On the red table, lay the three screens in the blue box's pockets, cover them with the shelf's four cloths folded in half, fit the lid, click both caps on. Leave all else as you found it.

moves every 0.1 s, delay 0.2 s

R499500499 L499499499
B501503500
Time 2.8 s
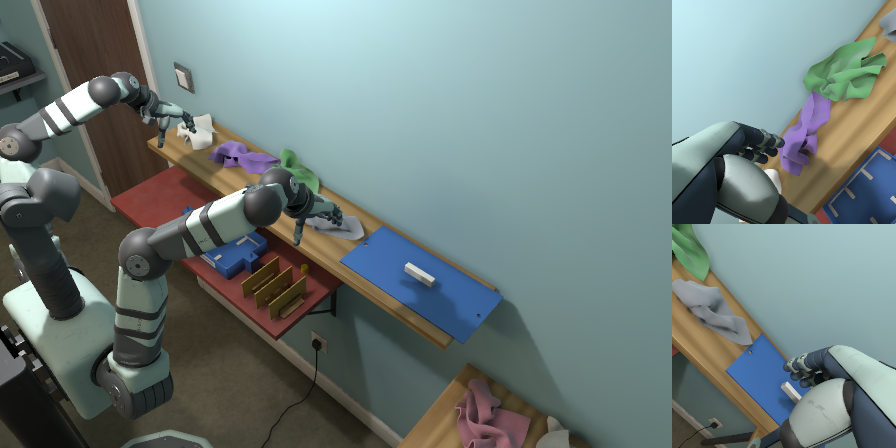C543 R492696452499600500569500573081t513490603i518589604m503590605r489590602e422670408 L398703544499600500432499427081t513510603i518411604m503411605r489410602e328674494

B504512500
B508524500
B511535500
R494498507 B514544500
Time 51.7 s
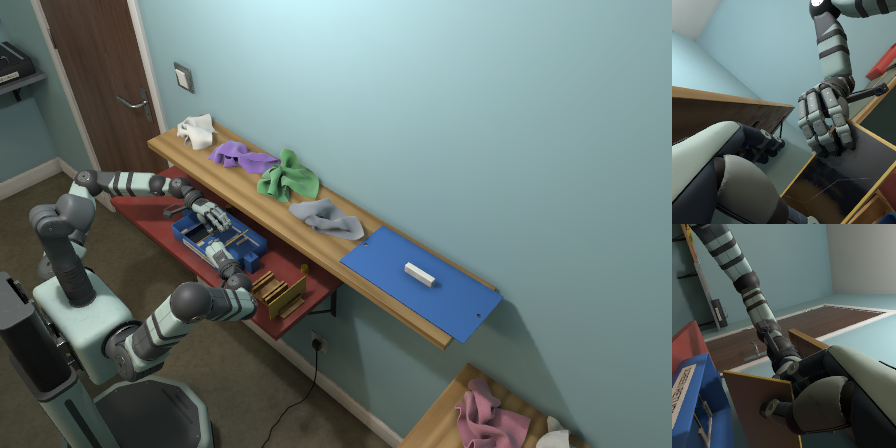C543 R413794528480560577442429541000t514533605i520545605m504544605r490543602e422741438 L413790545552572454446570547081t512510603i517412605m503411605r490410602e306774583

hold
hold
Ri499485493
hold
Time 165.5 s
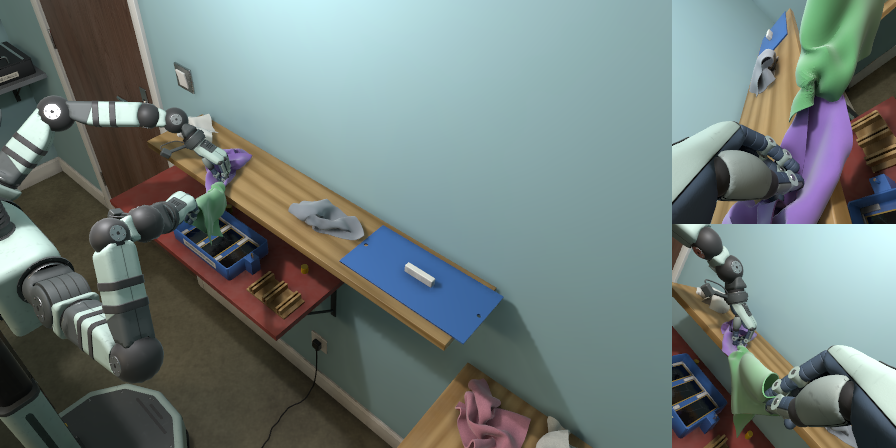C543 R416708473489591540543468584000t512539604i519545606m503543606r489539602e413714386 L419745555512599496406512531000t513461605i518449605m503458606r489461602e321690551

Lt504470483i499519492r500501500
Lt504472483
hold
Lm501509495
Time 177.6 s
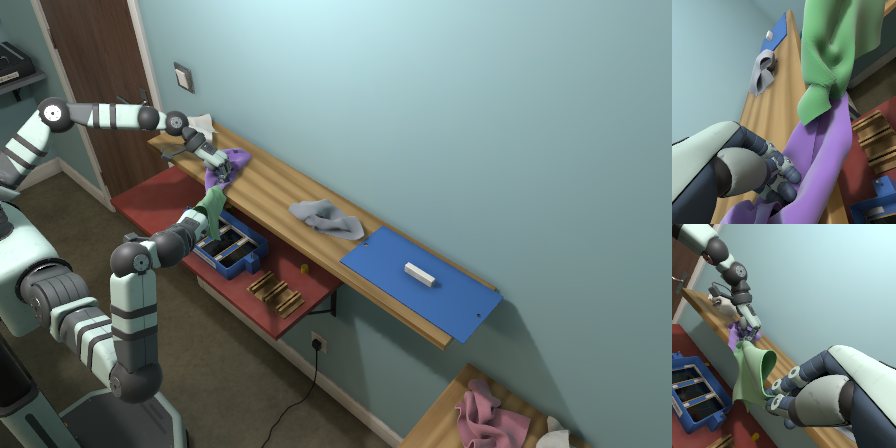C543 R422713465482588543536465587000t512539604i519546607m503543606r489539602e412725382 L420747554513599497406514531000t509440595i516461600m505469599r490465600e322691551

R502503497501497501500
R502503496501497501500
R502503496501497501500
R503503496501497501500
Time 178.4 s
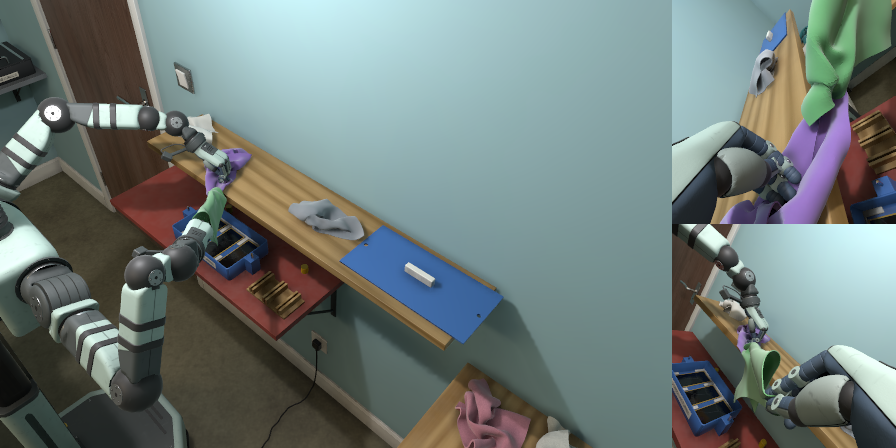C543 R424717462477587544529463588000t512540604i519546607m503544606r489539602e411731380 L420747554513599497406514531000t509440595i516461600m505469599r490465600e322691551

R502503495501497501500
R502503495501497501500
R502503495501497501500
R502503495501497501500
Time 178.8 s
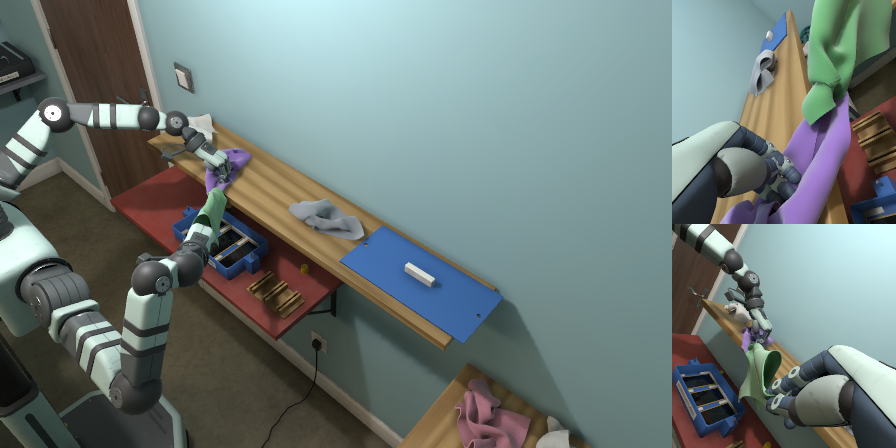C543 R425719461474586545526462589000t512540604i519547607m503544606r489539602e411733380 L420747554513599497406514531000t509440595i516461600m505469599r490465600e322691551

R502503495501497501500
R502502495501497501500e498500497
R503502495501497501500e498499497
R503503495501497501500t505529482e497501498
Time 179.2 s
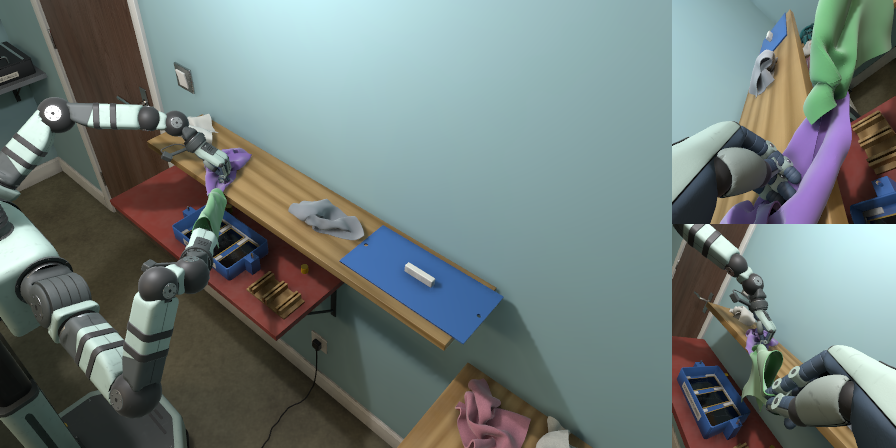C543 R425721459471584545523461589000t512540604i519547607m503544606r489539602e410735380 L420747554513599497406514531000t509440595i516461600m505469599r490465600e322691551

R502503494501497500500
R502502494501497501500
R502502495501497501500
R502503494501497501500i497473487
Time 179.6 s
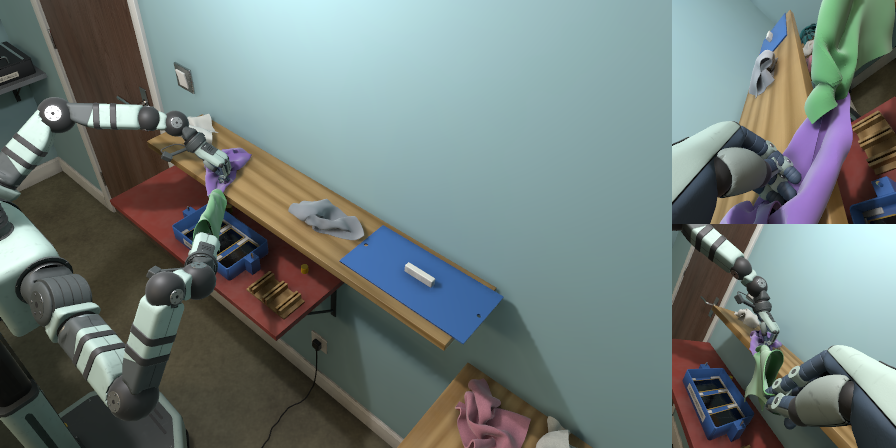C543 R426723458469584545520459589000t512541604i519548607m502544606r489539602e409735378 L420747554513599497406514531000t509440595i516461600m505469599r490465600e322691551

R503503494501497501500
R503503494501497501500
R502503494501497501500
R502502494501497501500
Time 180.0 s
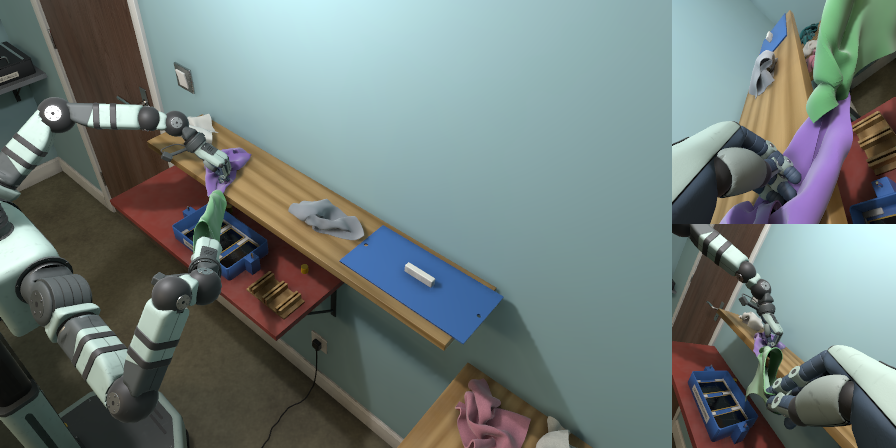C543 R427725457466582545516458589000t513541603i518549607m502544607r489539602e409736378 L420747554513599497406514531000t509440595i516461600m505469599r490465600e322691551

R503502494501497501500e498497498
R502503493501497501500e499496496
R502503493501497501500
R503502494501497501500
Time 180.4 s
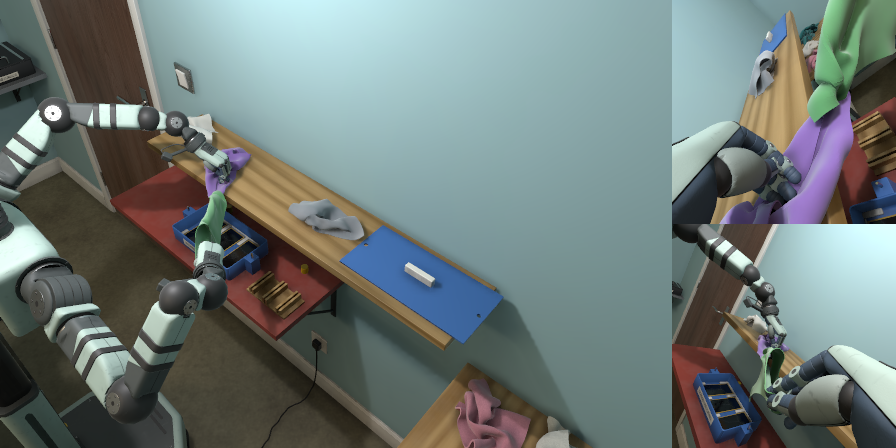C543 R428727456463581545513457589000t513542603i518550607m502545607r489539602e408736377 L420747554513599497406514531000t509440595i516461600m505469599r490465600e322691551

R503503494501497501500i497471487
R502503493501497501500
R499498501500501500500
R499496503
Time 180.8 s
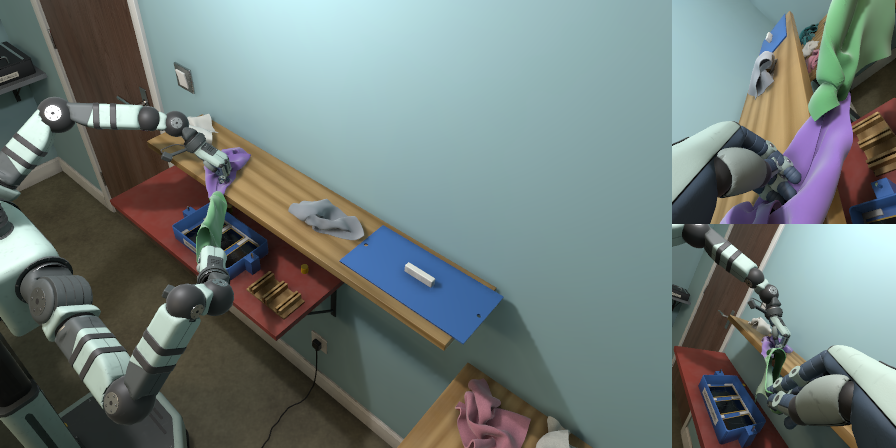C543 R428729454461580545510456589000t513543603i518550608m502545607r489539602e408736377 L420747554513599496406514532000t509440595i516461600m505469599r490465600e322691550

hold
hold
hold
hold
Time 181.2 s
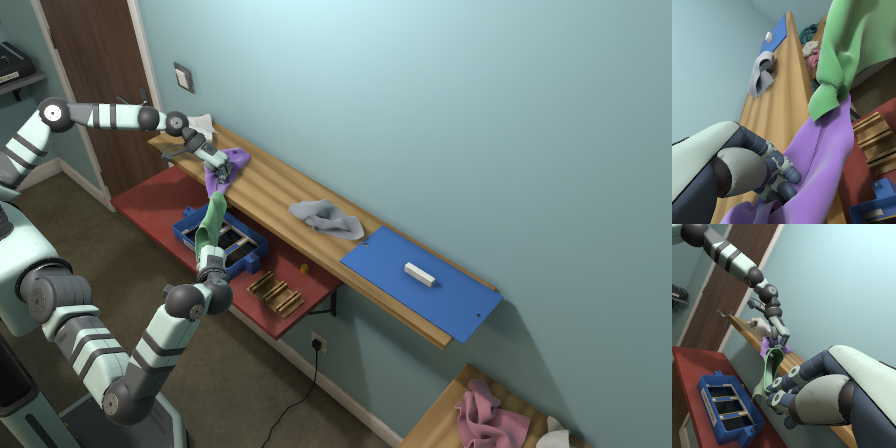C543 R428729455461580545511455589000t514543603i519551608m502545607r489539602e407737377 L420747554513599497406514531000t509440595i516461600m505469599r490465600e322691551

hold
hold
hold
hold
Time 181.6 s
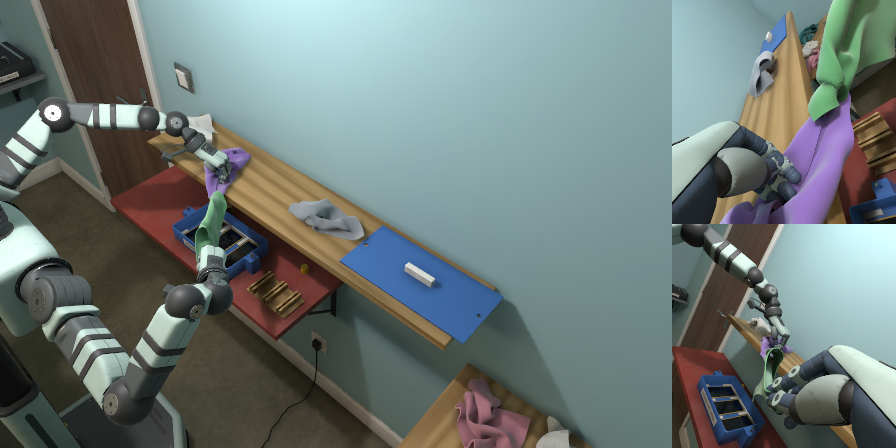C543 R428729455461580545511455589000t514543603i519551608m502545607r489539602e408737377 L420747554513599497406514531000t509440595i516461600m505469599r491465600e322691551

hold
hold
hold
hold
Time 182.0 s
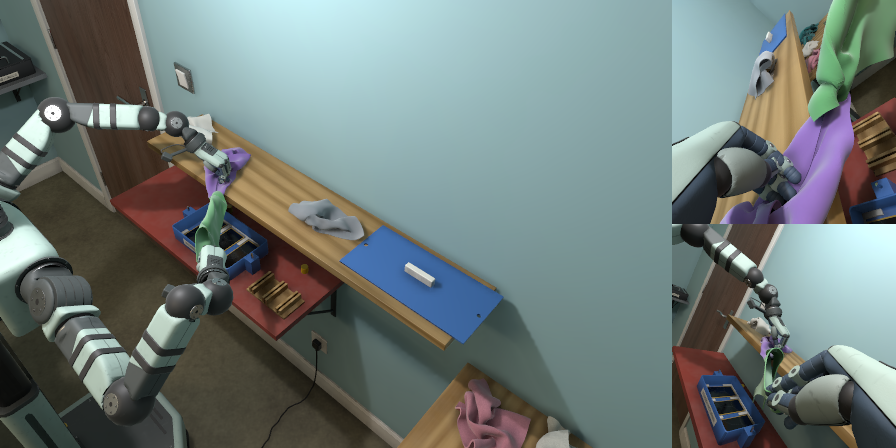C543 R428729455461580545511455589000t514543603i519551608m502545607r489539602e408737377 L420747554513599497406514531000t509440595i516461600m505469599r490465600e322691551

hold
hold
hold
hold
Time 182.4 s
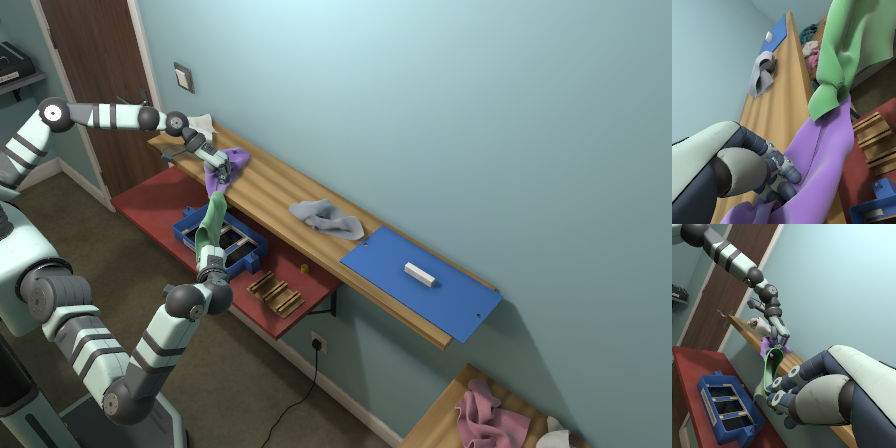C543 R428729455461580545511455589000t514543603i519551608m502545607r489539602e407737377 L420747554513599497406514531000t509440595i516461600m505469599r490465600e322691551

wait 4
R501499497
R501499496
R501500495500499501500
R501501493500498501500
R502501493
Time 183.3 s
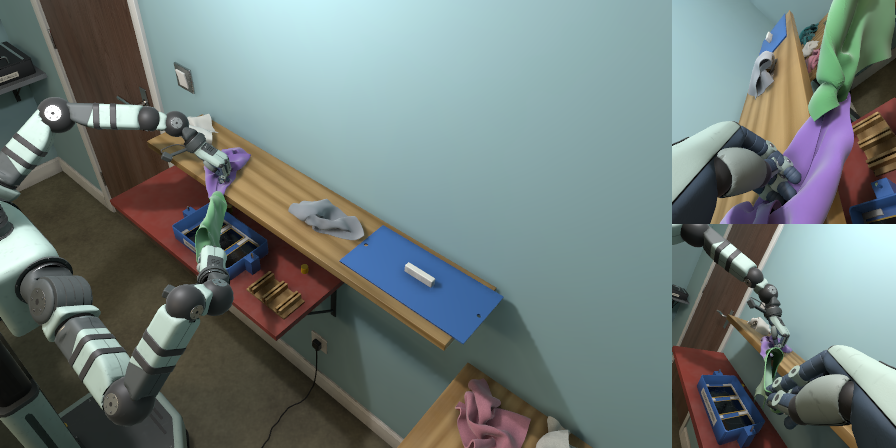C543 R428729455461580545511455589000t514543603i519551608m502545607r489539602e407737377 L420747554513599497406514531000t509440595i516461600m505469599r491465600e322691551

R502501492500498501500e498495498
R502501492501498501500
R502501492
R502500491501498500500
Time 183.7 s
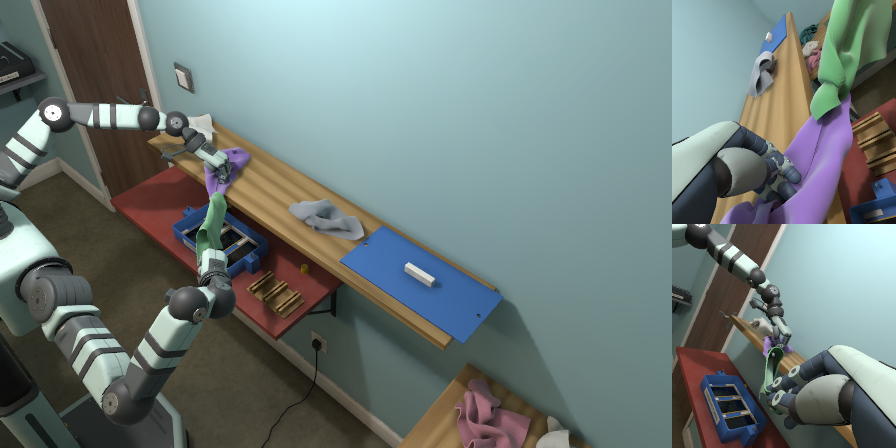C543 R429730453460580544509455589000t514543603i519551608m502545607r489539602e407736376 L420747553513599496406514532000t509440595i516461601m505469599r491465600e322691550

R503500490500498501500
R503501491500498501500
R502501491t503524484
R502501491500498501500
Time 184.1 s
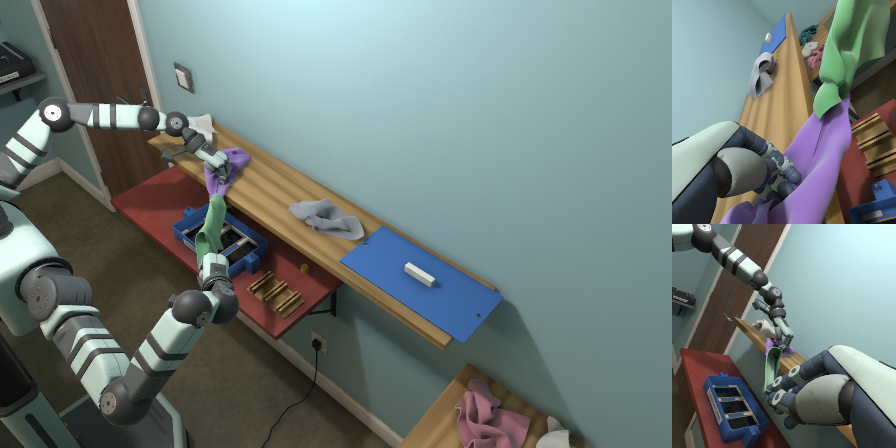C543 R430731451458579544508455589000t514544602i519552608m502545607r489539602e407736376 L420747553513599496406514532000t509440595i516461601m505469599r491465600e322691550

R502501491t501519487
R502501491501498501500
R502500490
R503501490501499501500
